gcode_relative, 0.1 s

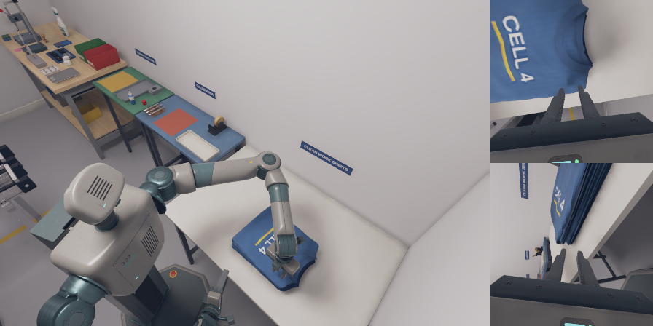R 366 119 89, -8 92 -39, 4 -39 -92, 28. L 583 195 137, 0 0 -100, 91 -42 0, 34. Base. Camera 586 -242 1276, -23 63 -74, 94 34 0

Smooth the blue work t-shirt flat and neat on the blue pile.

T1 G91 G1 X0.2 Y-0.4 Z0.0
T2 G91 G1 X-2.9 Y11.1 Z1.1 A0.0 B0.0 C0.0 S38.4
